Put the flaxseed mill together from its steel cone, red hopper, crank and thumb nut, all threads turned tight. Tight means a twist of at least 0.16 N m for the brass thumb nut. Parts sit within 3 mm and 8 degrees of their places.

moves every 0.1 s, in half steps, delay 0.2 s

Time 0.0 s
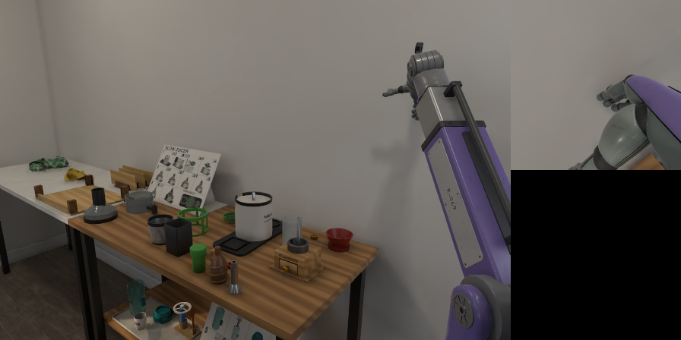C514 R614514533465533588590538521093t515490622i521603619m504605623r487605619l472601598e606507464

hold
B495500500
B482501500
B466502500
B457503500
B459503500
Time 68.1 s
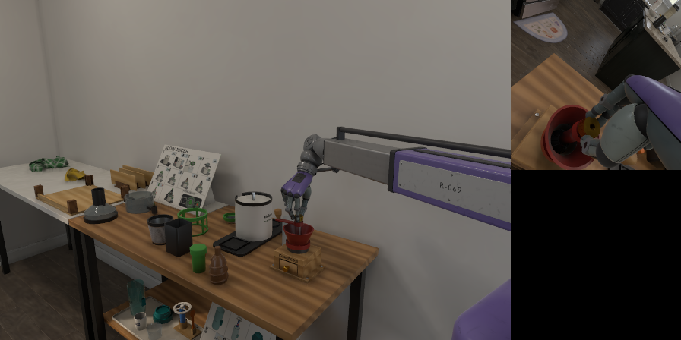C514 R533600514499600503422501437020t515528622i524564623m506562622r492529564l483531556e562549509

R502500501502608501500
R500500500502606501500
R503500499502608501500
R503500499502608501500
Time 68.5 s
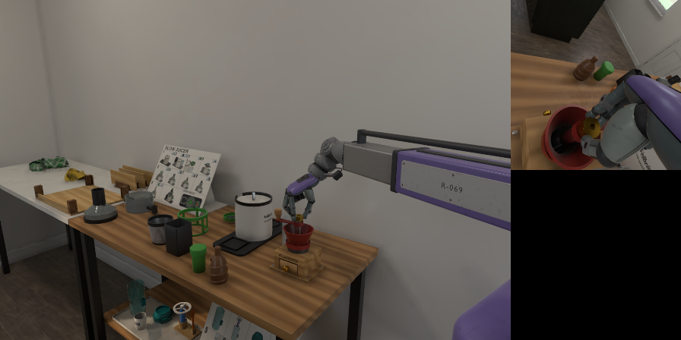C514 R533600514502600502400501509020t514528622i524563623m506562622r492529564l483531556e570549491

R501500498503606499500
R501500498503606499500t505515495
R503500499503606499500
R503500499503608499500
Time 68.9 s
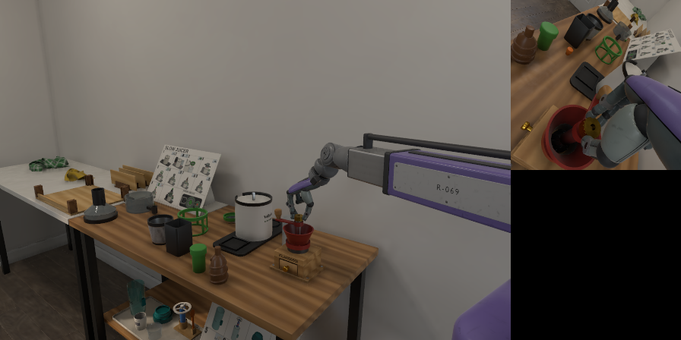C514 R534600514503600500434502575020t513528622i524563623m505563622r492529564l483531556e564548473

R501500498504608497500
R501500498502608496500
R501500498501608498500
R500500500501608498500
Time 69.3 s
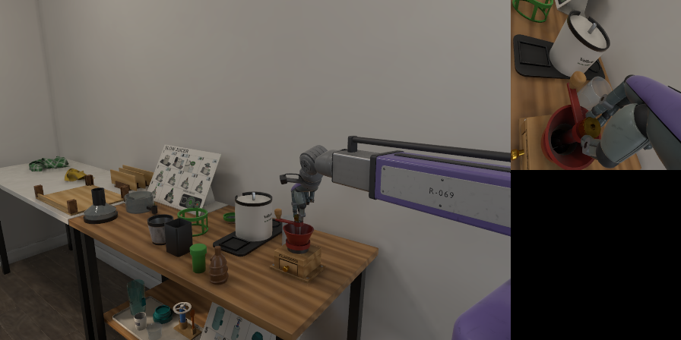C514 R534600514502600499505501600020t514528621i524564623m505563622r492529564l483531556e549549466

R500500500499608497500
R500500500499608497500
R501500498499608497500
R501500498497606496500
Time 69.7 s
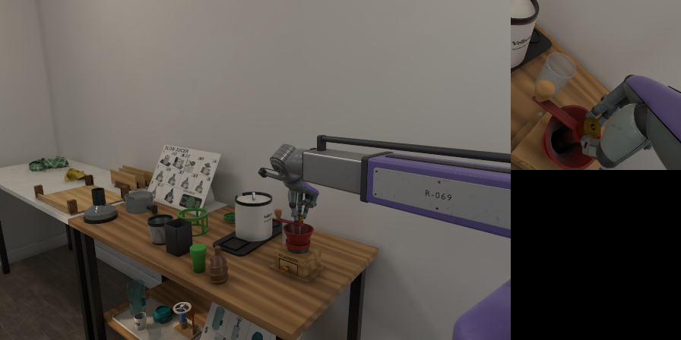C514 R534600514500600498573501568020t514528621i524563623m505563622r492529564l483531556e532549473

R500500500497592496500
R500498500496572498500
R500498500498542499500
R500500500498516499500
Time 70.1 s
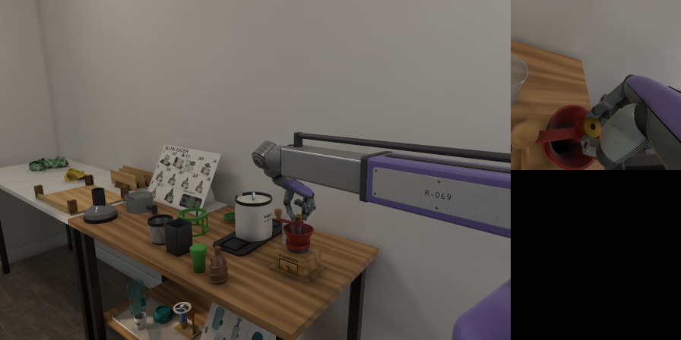C514 R534600513499600497600501510020t514528621i524564623m505563622r492529564l483531556e523549488

hold
hold
Rt504511497i499492498m500497499
Rt501504499i500497499m500499499
Rt500499500i500501500m500501500r500499500
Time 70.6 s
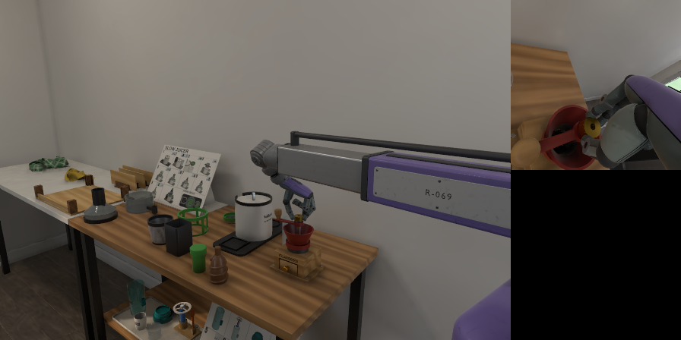C514 R534600513500600497600501503023t514527621i524565623m505564622r492528564l483531556e522549491

Rr500499500
Rt500499500i499501500m500501500r500501500
Rt500499500m500501500r500501500
Rt500497500i500502500m500503500
R503498499t501495500i500506499m500506500r500500503l500499504
Rt501497500i500507499m501507500l499500505
Ri500504500m501504501r499501509l500501509
R503498499500496500500t501501500l500501505
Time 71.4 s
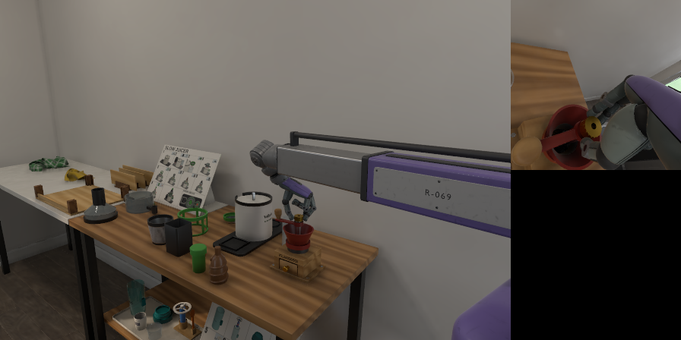C514 R534601513500600496600500503031t514523621i524570623m505569622r492529566l483531558e522549491

R502498501500476500500i500499500r499501506l500500506
R500496500500448500500r500501503l500501505
R500496500500420500500r500501503l500500504
R501496498501400498500r500501502l500501502
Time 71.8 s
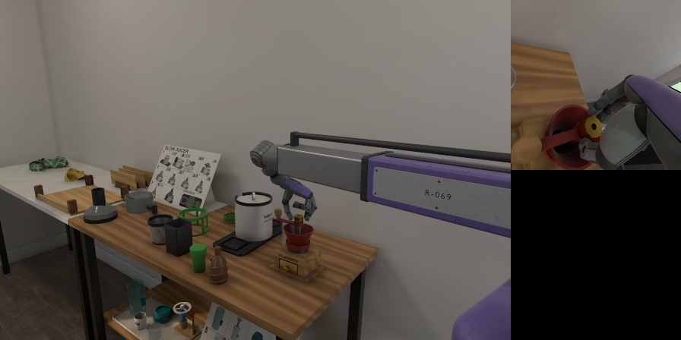C514 R534601514500600496599500514034t515523621i523572623m506572623r491530575l482531566e523549487

R501498498503392499500l500501502
R502498496504390497500l500501502
R504498497504388497500
R504498497503388499500
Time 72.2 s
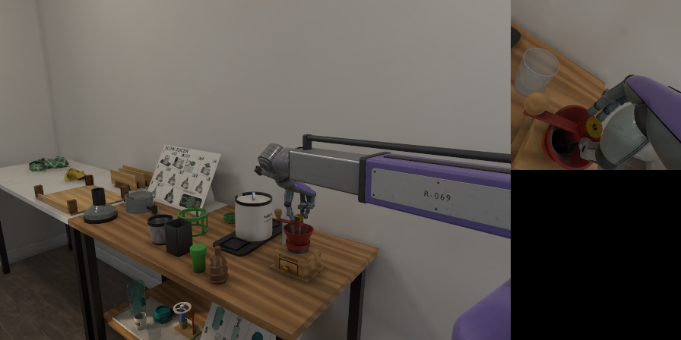C514 R533601514504600497566500575033t515523621i523572623m506572623r491531578l482532569e534549471

R504496497504388500500
R503496499504390500500
R503496499503390499500
R503498499502390501500
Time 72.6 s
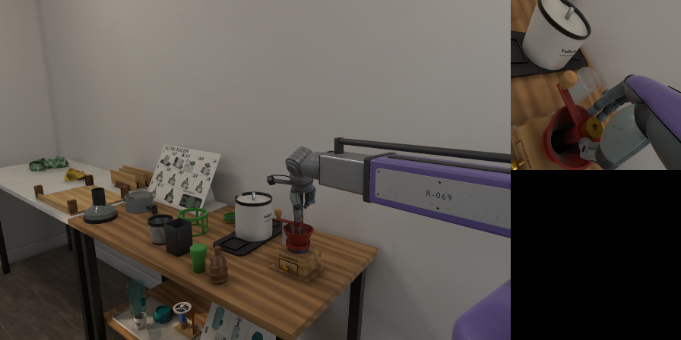C514 R533601513506600503492498600033t515523621i523572623m506572623r491531578l482532570e553549464

R504498500502388501500
R504496500502390501500
R504496500502390501500
R503496499502388501500
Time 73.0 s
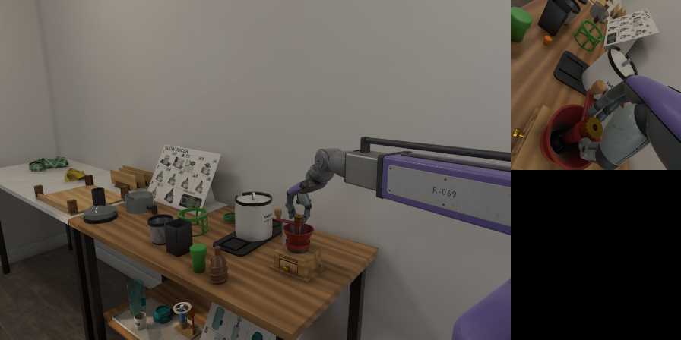C514 R533601513505600508424498565033t515523621i523572623m506572623r491531578l482532570e567549474

R502496501500386500500
R502496501498386499500
R504498502499388497500
R504498502499388497500
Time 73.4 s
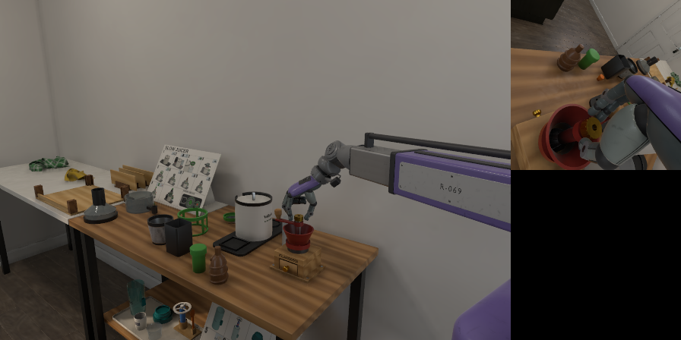C514 R533601513499599511400500491033t515523621i523572623m506572623r491531578l482532570e570549493

R504496502499388497500
R502496501499390497500
R503498499499406497500
R501498498500426496500
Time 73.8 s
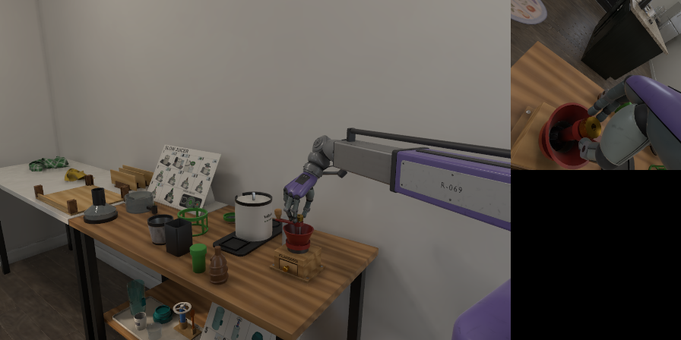C514 R534600514493599509437502422033t515523621i523572623m506572623r491531578l482532570e559549511

R503496499499458497500
hold
R503498499498496499500
hold
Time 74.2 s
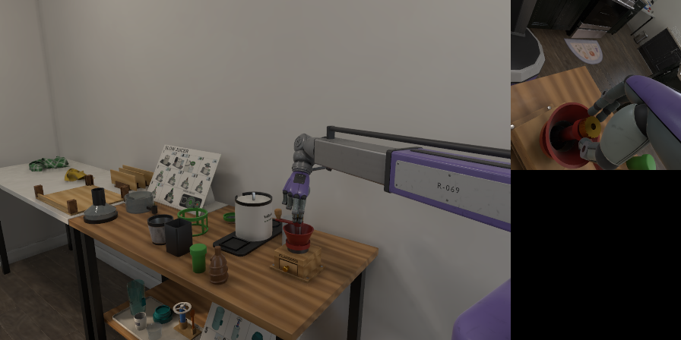C514 R534600513491599505476503403033t515523621i523572623m506572623r491531578l482532570e552548516

hold
Rt500502500i500498500m500495499
Rt500504500i500497500m500494499
Rm500494500
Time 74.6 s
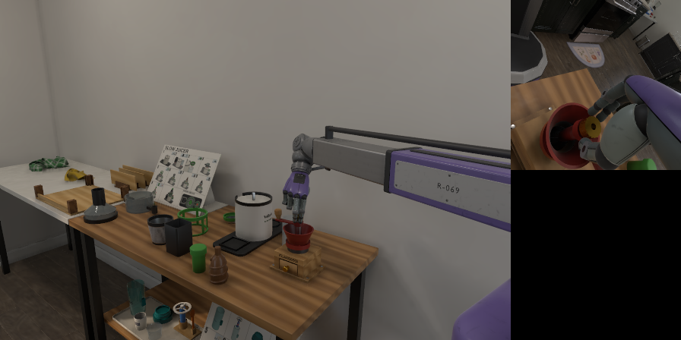C514 R534600513491600504477502403033t515524621i523572623m506572623r491531578l482532570e551549516

Rt500503500i500497500m500496500
Rt500503500i500497500m500496500
Rt500499500i500497500m500499500
Ri500497500
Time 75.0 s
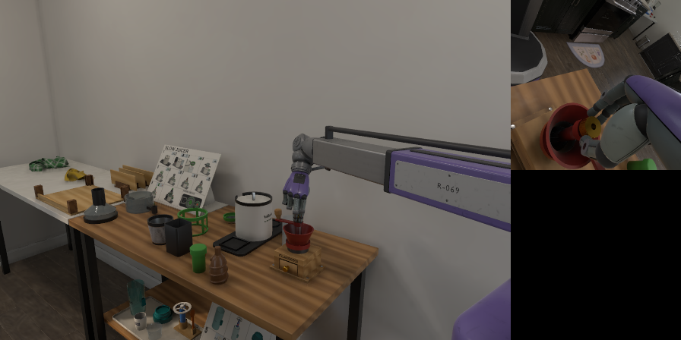C514 R534600513491600504477502403024t515527622i523568623m506565623r491531578l482532570e551549516

Ri500496500
Rt500501500i500501500m500499499
Rt501509498i499497499m500495498r500500498l501500499
Rt501515496i499494498m499492497r500499496l501499496
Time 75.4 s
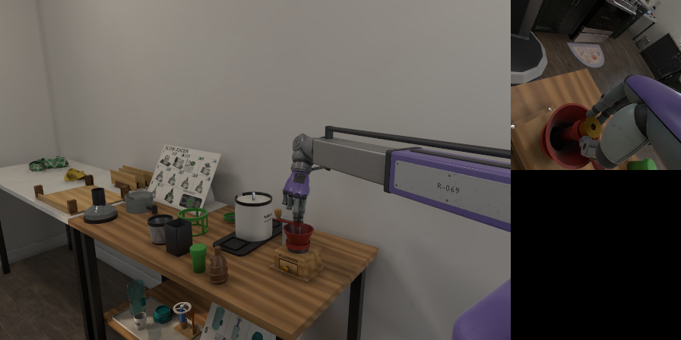C514 R534600513491600504477502403024t515526622i524566623m506565623r491531578l482532570e551548516

Rt501514496l502499496
R501498498500514500500t501514496i499493499m500492497r500499496l502499496
R501496498500536500500t501513496r500499496l501500496
R501496498499562502500r500499496l501499496
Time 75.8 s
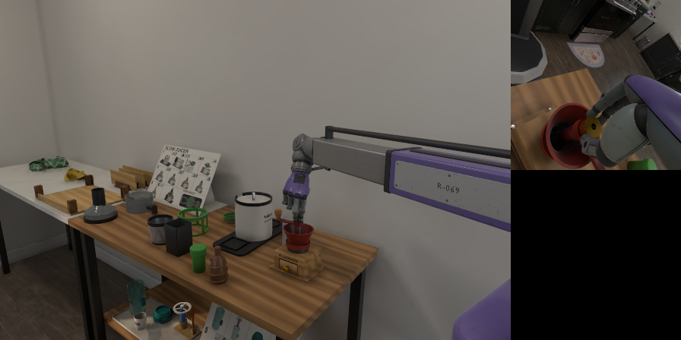C514 R534601513492600505474502404021t515529621i523565623m506564622r491530575l483531565e552549516

R501498498498586504500r500499496l501499496
R501498498500600504500t501514495i499493498m499492497r500499496l501500496
R501498498500604504500t501517495i499492498m499491497r500499496l500500497
R501498498500604504500t502519493i499491497m499490496r500499496
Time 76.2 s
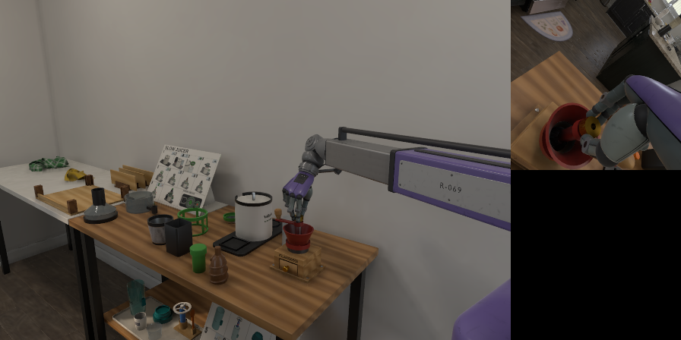C514 R533601513494600508427501432020t515529621i523565623m507563622r492529570l484530560e563549508

R501498498500604504500i499491498r500500496l500500498
R501498498500604504500r500500496
R501498498500606504500m500490496
R501498498501604503500
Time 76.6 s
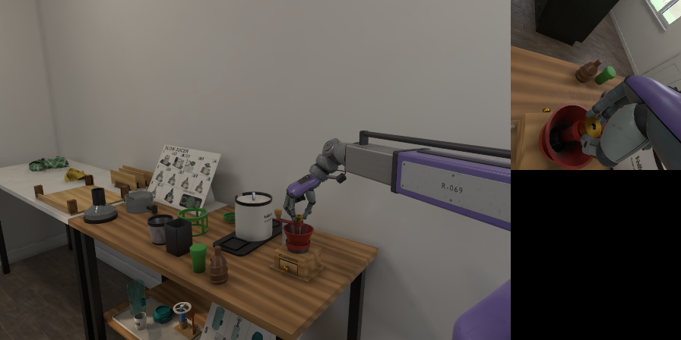C514 R534601514499600509400499500020t515529621i524564623m506563622r492528566l483531557e571549489

R498498499501604503500
R498498499501606503500
R498498499501606503500
R500498500501604503500r500501497
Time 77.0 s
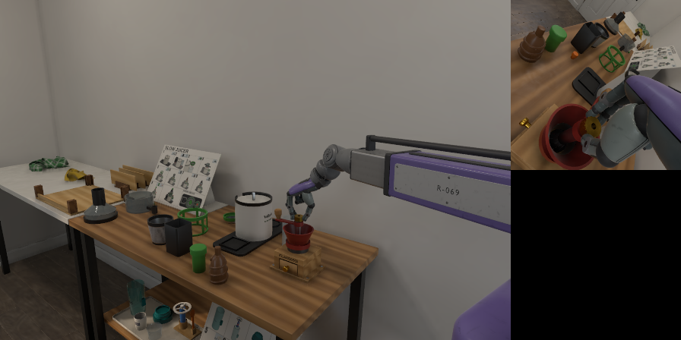C514 R534601514503600507427498569020t515529621i524564623m506563623r492528565l483531556e566550472

R500498500502604501500
R500498500500606500500
R499498502500604500500
R499498502500604500500
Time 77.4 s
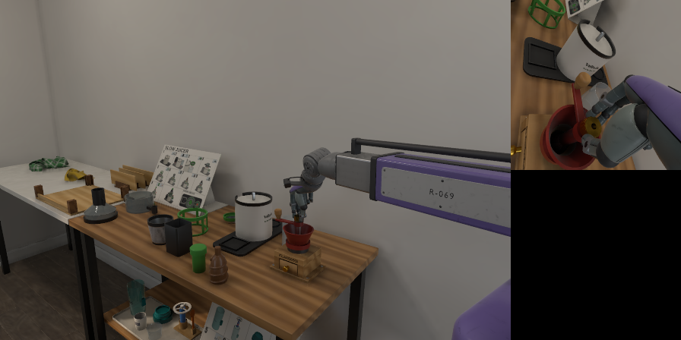C514 R534601513504600502493498600020t514529621i524564623m506564623r492529564l483531556e551550464

R502498501500606500500
R502498501497606501500
R502498501497606501500t504518494
R502498501497606501500
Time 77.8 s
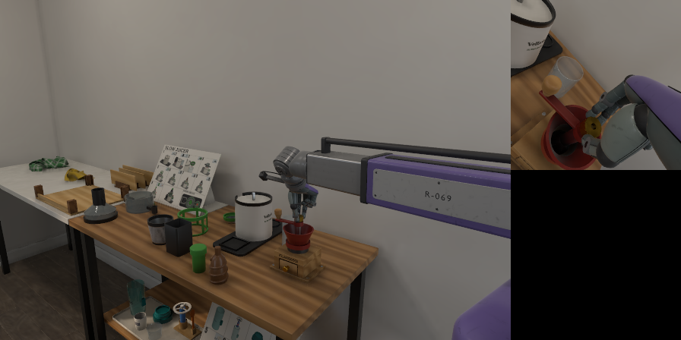C514 R534601513502600499563500578020t514529621i524564623m506564623r492529564l483531556e534549471

R502498501496604500500
R502498501496596500500
R502498501496582500500
R502498501497556501500
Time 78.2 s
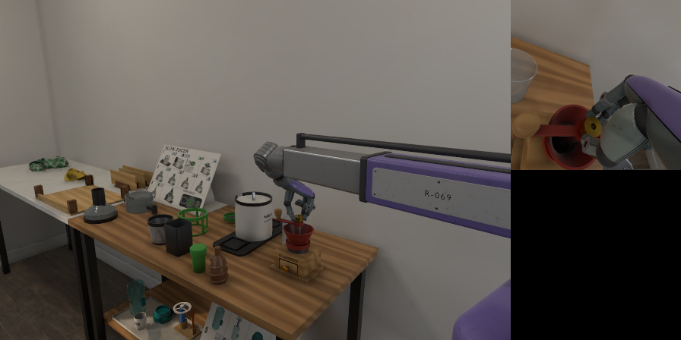C514 R534601513499600497599502516020t515529621i524564623m506563623r492529564l483531556e523549487

R502496501497528501500
hold
hold
Rt503514495i498493498m499492497r500500499l500500501
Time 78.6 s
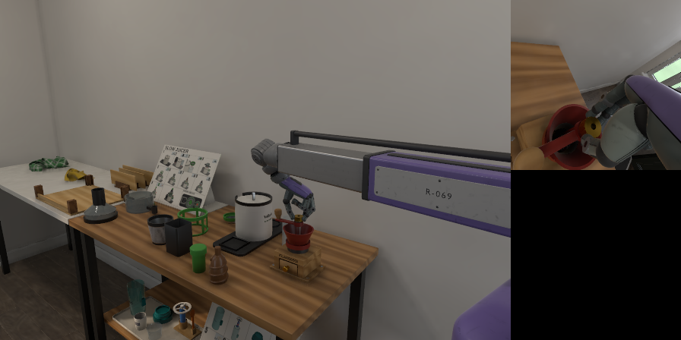C514 R534601513497600497599502490020t515529621i524564623m506563623r492529564l483531556e522549494

Rt501505499i499498500m500497499
Rt500499500i501500500m500501500r499500500l501500500
Ri501500500r499500500l501500500
Rt500499500i500501500m500501500r500500499
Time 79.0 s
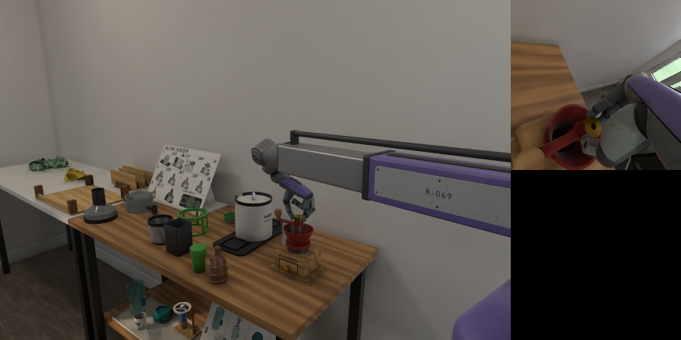C514 R534601513497600496600502490023t515528622i524566623m506565623r492529564l483531556e522549494

Rr500500499
Rt500497500i500503500m500503500
Rt500496500i500504500m500504500
Rt500497500
Rm500503500r500501506l500500502
R503498499500496500500i500501500l500500508
